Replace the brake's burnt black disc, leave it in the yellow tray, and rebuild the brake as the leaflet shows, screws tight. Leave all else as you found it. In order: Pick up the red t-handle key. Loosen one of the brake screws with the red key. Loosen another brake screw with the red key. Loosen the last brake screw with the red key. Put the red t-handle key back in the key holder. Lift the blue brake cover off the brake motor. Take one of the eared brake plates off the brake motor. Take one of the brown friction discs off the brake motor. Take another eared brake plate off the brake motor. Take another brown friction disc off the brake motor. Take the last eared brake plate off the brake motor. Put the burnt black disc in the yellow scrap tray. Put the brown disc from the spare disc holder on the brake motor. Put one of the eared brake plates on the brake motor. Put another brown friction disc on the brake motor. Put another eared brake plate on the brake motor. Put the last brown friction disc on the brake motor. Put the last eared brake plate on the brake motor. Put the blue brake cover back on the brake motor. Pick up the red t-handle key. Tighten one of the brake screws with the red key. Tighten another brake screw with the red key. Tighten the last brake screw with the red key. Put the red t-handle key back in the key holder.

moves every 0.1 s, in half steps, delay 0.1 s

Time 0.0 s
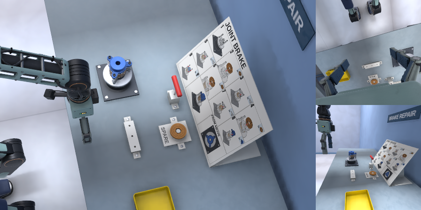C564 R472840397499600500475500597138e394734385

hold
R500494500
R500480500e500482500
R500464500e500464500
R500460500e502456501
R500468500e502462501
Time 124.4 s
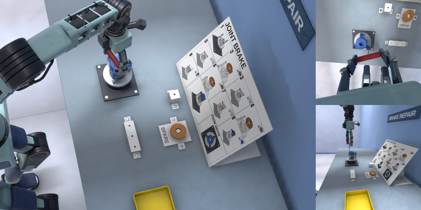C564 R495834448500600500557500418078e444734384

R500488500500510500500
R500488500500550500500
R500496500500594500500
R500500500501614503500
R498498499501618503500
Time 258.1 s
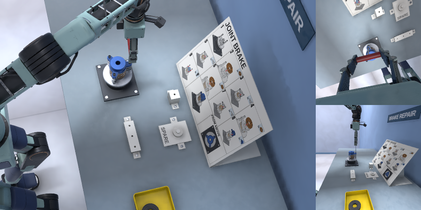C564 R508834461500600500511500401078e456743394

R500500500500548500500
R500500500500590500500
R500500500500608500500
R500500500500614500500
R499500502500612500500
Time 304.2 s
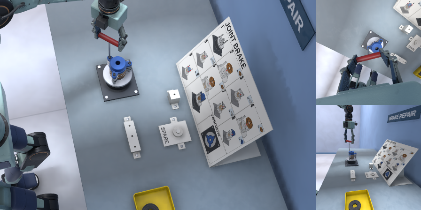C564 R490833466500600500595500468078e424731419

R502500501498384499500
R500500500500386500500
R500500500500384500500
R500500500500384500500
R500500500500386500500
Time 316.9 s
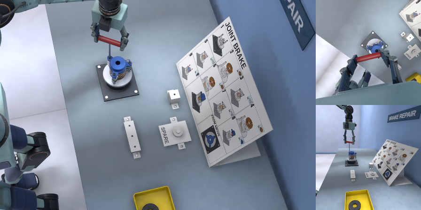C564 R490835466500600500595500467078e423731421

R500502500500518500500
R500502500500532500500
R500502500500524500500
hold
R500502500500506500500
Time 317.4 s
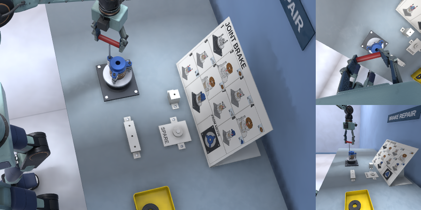C564 R491835466500600500590500456078e423732422

hold
hold
R500502500500486500500
R500500500500472500500
R500490500500478500500
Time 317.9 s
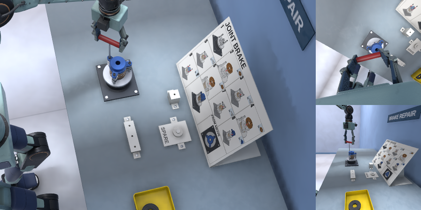C564 R490835466500600500591500459078e423732421

R500480500500484500500
R500470500500452500500
R501466498500414500500
R501456498498394499500
R501448498498390499500
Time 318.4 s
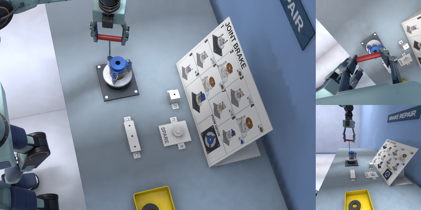C564 R491828466500600500599500511078e423730417

R501444496500390500500
R502444494500388500500
R503442492500386500500
R501442490498386499500
R505446487498386499500
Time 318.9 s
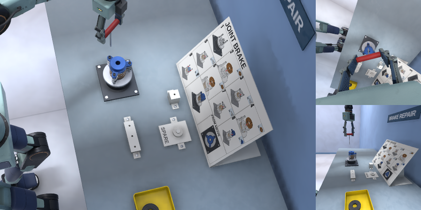C564 R491814465500600501548500588078e422728412

R507450481498384499500
R507460473498382499500
R509476469498382499500
R510496467500382500500
R510518467500384500500
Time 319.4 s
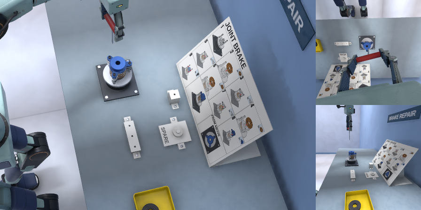C564 R492802459500600500443500582078e422727407

R509534469498384499500
R508544473498386499500
R507552479498386499500
R507556481499386497500e503500499
R503556484501386498500
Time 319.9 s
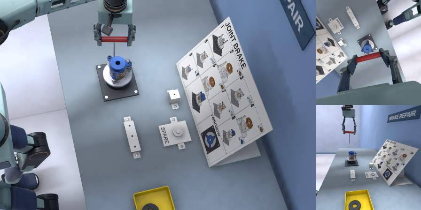C564 R495812451499600500401499486078e423726403

R501554490500386500500
R503550492498390499500
R502546494499388497500
R501534498501392498500
R501526498500400500500
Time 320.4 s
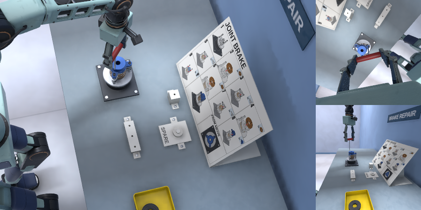C564 R495827448500600500475500403078e427728402

R500520500500440500500
R500516500
R498508499
R500502500501500498500
hold
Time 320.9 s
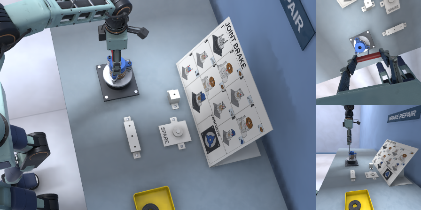C564 R495832448500600500512500401078e429728402

hold
R498502499
hold
R497502501
hold
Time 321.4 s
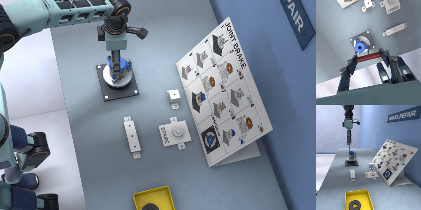C564 R495832448501600500512500401078e428728402

R500500500
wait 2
R500502500
R500504500
R500508500
R500510500
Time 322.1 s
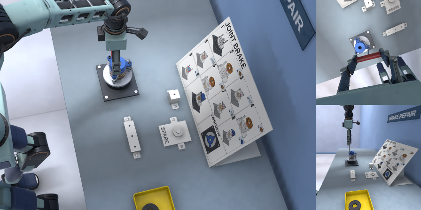C564 R495832448500600500512500401078e429728402

R500508500
hold
hold
R501500498501548503500
R499500497501596503500
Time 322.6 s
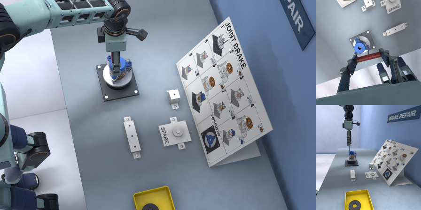C564 R495834448500600500508500400078e429728403

R498502499499612502500
R497502501499612502500
R497502501499614502500
R497502501502614501500
R497502501502612501500
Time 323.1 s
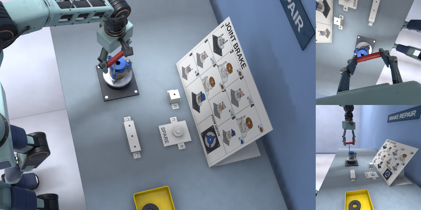C564 R495834448500600500422500437078e428728405

R497502501501612503500
R497500501501614503500
R497500501502614501500
R497500501502616501500
R499500502501614503500
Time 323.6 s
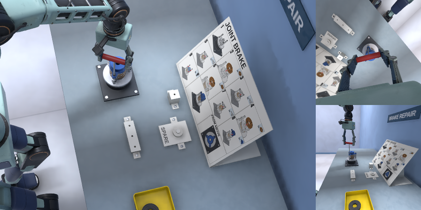C564 R494834448501600500408501539078e426728407

R499500502501614503500e494502517
R499502502502616501500
R499502502502614501500
R501502503502616501500
R501500503501614503500
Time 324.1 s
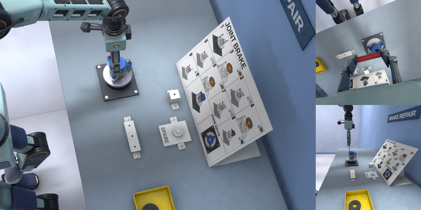C564 R494834448500600500503500600078e424728411

R501500503502614501500
R500500500502616501500
R500500500502612501500
R500500500502614501500
R500500500500614500500
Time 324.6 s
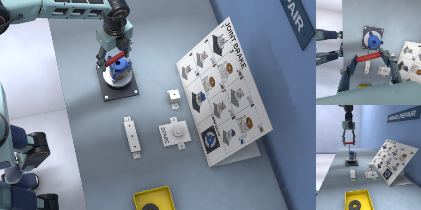C564 R495834448500600500585500553078e423729413

R500500500500614500500
R501500498502614501500
R501500498502614501500
R498500499499608502500e490506522
R498500499499564502500
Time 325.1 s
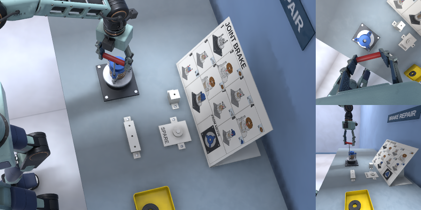C564 R495834448500600501580500440078e420729418

R498500499500522500500
hold
hold
R500492500
R500486500499492502500
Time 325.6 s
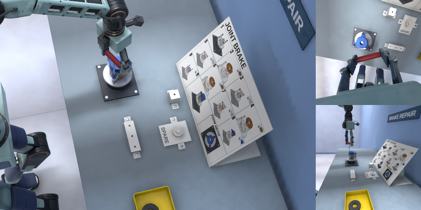C564 R495834448501600500568500426078e419729418

R500488500499450502500
R500496500500406500500
R502500501498388499500
R500500500498386499500
R499500502500384500500
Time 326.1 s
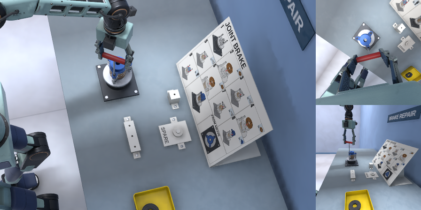C564 R495832448500600500597500476078e421729416

R499498502500384500500
R500498500500386500500
R500500500500384500500
R498500499500384500500
R498500499498386499500
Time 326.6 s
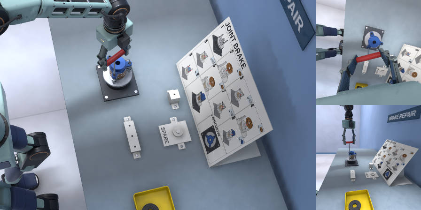C564 R495832449500600500557500582078e423728411

R500500500498384499500
R500500500500384500500
R501498498500386500500
R498498499500384500500
R498500499498384499500
